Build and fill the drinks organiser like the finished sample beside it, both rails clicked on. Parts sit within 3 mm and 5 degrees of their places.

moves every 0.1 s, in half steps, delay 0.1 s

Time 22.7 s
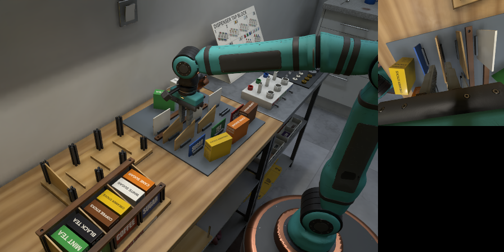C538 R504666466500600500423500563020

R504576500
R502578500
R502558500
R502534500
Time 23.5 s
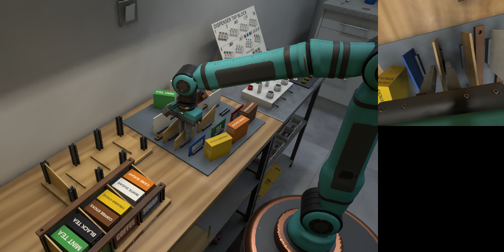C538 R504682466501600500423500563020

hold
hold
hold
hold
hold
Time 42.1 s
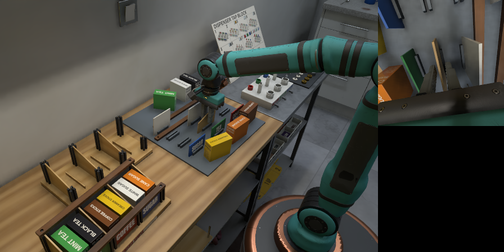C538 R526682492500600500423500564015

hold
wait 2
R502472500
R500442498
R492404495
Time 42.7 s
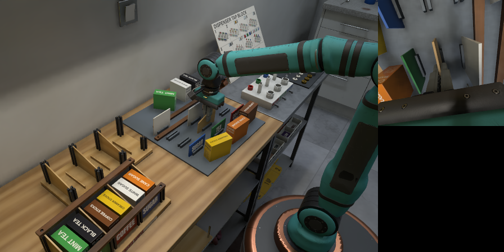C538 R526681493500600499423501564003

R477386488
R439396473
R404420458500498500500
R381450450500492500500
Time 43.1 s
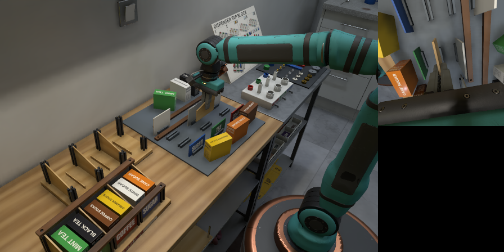C538 R522664491500600500423500564003

R377468446500484500500
R391480451498462500500
R406484458498442500500
R417488463498428502500
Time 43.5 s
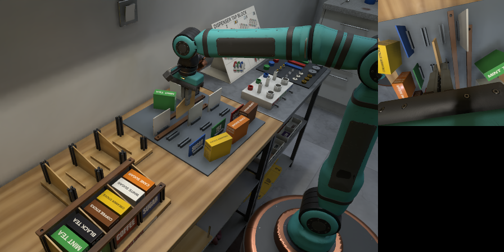C538 R502657483501600500417501556003

R421488465498422502500
R423488465498420502500
R423488467500420502500
R423488465500420502500
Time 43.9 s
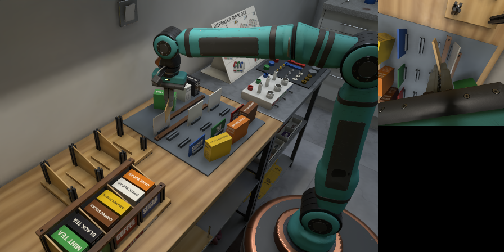C538 R487655476501600500401501515003

R423488467500422500500
R423488467498422500500
R423490467498422500500
R423492467498420502500
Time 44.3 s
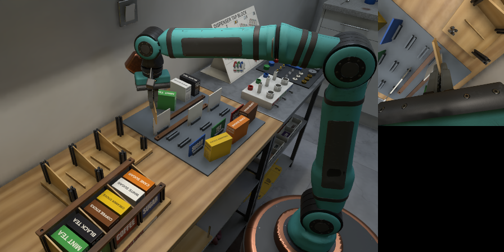C538 R474654471501600500405501468003

R425494466498422502500
R433504470500432502500
R446512475500448500500
R467512485500468500500
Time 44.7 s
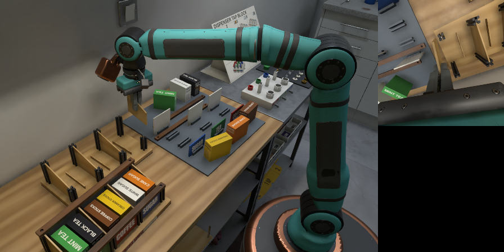C538 R460653465501600500429500429003

hold
hold
hold
hold
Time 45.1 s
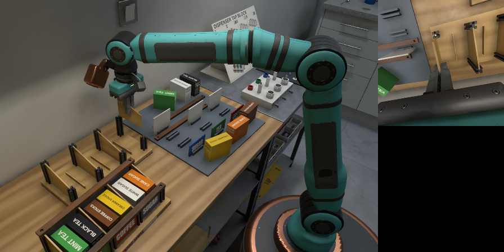C538 R456655463501600500440501420003

hold
R502504500
R502512500
R502520500
R502522502
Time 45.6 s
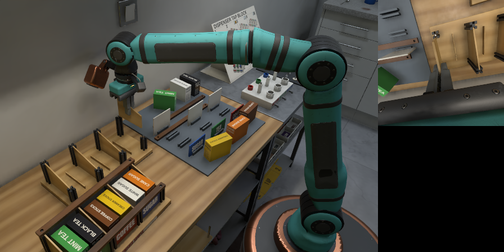C538 R456656463501600500440500420003

R502528502
R500532504
R498532502
R500528502
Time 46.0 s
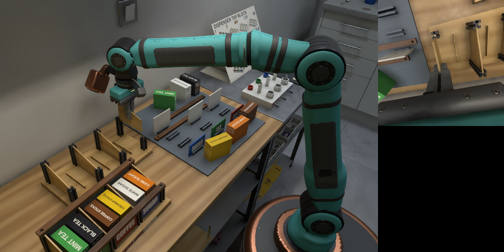C538 R456661463501600500440501420003

R500522500
R502524500
R502536500
R502550500
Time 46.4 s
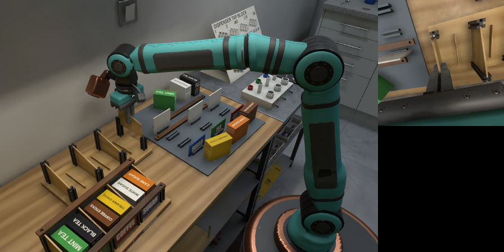C538 R456666463501600500440501420003

R502560500
R502558500
R502546500
R502528500
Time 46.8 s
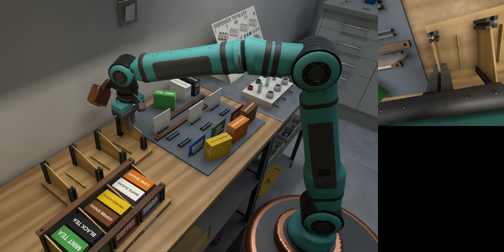C538 R456676463501600500440501420003

hold
hold
hold
R502498500500500500510
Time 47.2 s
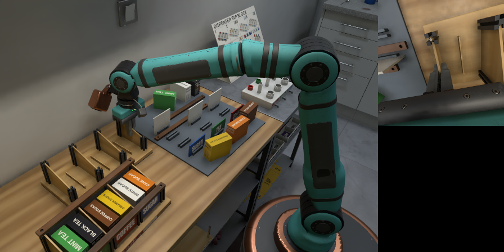C538 R456679463501600500440501420003

R502498500500500500509
hold
hold
hold
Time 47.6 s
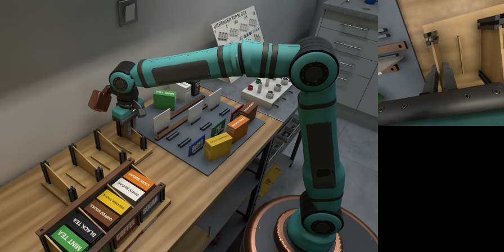C538 R455680463501600500440501420012

hold
R502496500
hold
hold
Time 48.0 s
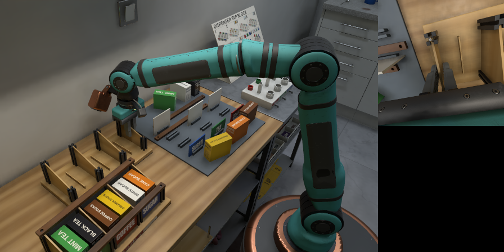C538 R455680463501600500440501420012

hold
R502468500
R504438502
R517402511500502502500
R534388525500508500508
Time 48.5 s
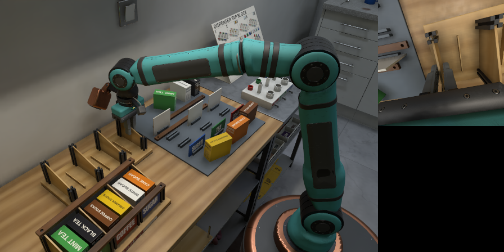C538 R455676463501600500440501420012

R565406551500528500500
R593436574500550500500
R614474591500566500500
R623494598500572500500
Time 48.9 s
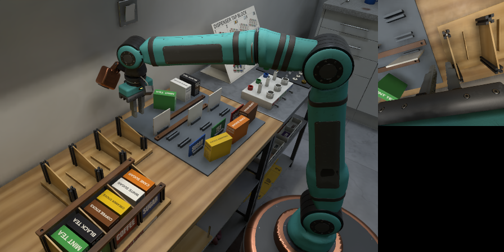C538 R464660471501600500430500429020

R627508597500574500500
R627512599500574500500
R627514599502574500500
R627514599502574500500
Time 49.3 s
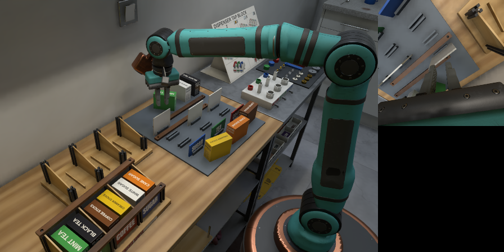C538 R485660487500600499406500465020

R627514599502574498500
R627514599502574498500
R627514601502574498500
R625514600502574500500
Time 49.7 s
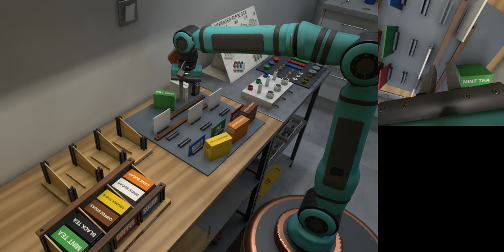C538 R506663504500600499400500508020

R621514596502572500500
R614512589502568500500
R595510574502554498500
R573508556502538498500
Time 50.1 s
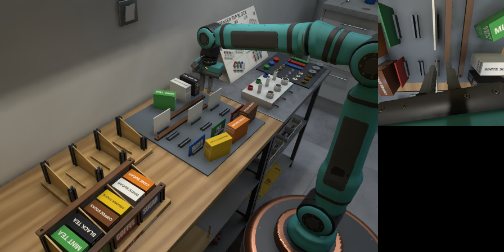C538 R527665520499600500413499549020

R543504534502522498500
hold
hold
hold
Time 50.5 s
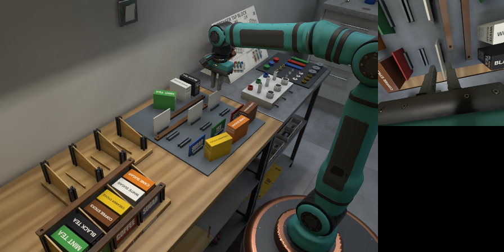C538 R536666528500600500423500563020

hold
R502498498
R502502498
R502518498
R500538498
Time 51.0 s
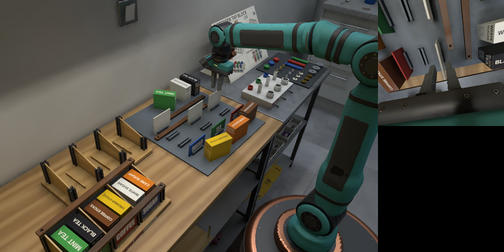C538 R536667528500600500423500564020

R500554498
R500558498
R502544498
R502528498
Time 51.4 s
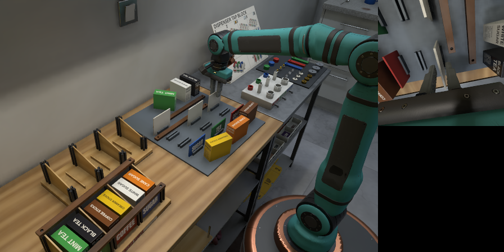C538 R536675528500600500423500564020

hold
hold
hold
R502498500500500500480
hold
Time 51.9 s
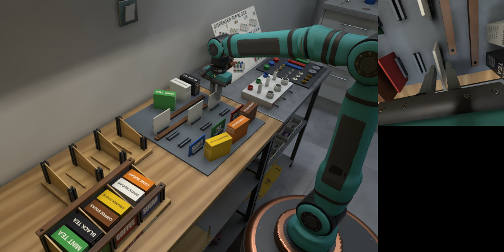C538 R536678528500600500423500564020

hold
hold
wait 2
R500468498
R500436498
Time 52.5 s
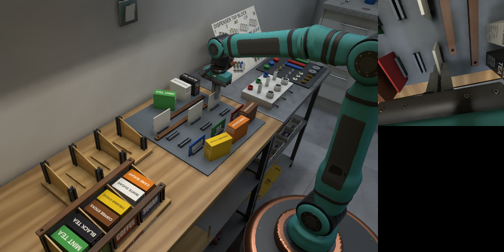C538 R536678528500600500423500564003

R498394496
R491372491
R465374469
R433394444
